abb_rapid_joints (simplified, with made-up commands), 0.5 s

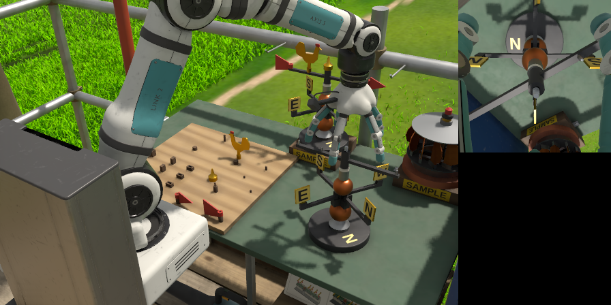R joints 28 20 98 1 63 -30, 536 -245 284, 0 1 -100, 100 3 0, 158, tips 0 -90 147, 85 -28 147, 52 72 147, -52 72 147, -86 -28 146. Torso joints 652. Base. Camera -421 -590 901, 68 49 -54, 56 -83 -5
MoveAbsJ [27.8,19.6,97.8,0.7,63.0,-29.8], v10, fine, tool0;
g_MoveTo 158.1;
Set_thumb [0.0,-89.7,147.1];
Set_index [84.9,-27.9,146.7];
Set_middle [52.3,72.1,147.1];
Set_ring [-52.2,72.0,146.5];
Set_little [-86.2,-28.0,146.5];
Set_torso [652.0];
Set_base [0.0,0.0,0.0];

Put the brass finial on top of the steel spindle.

MoveAbsJ [27.5,18.8,97.3,0.7,64.2,-29.5], v30, fine, tool0;
g_MoveTo 143.1;
Set_thumb [0.0,-77.6,147.1];
Set_index [75.6,-24.7,146.8];
Set_middle [47.1,63.9,147.0];
Set_ring [-46.4,63.2,146.4];
Set_little [-75.8,-24.6,146.8];
Set_base [-0.1,0.1,0.0];
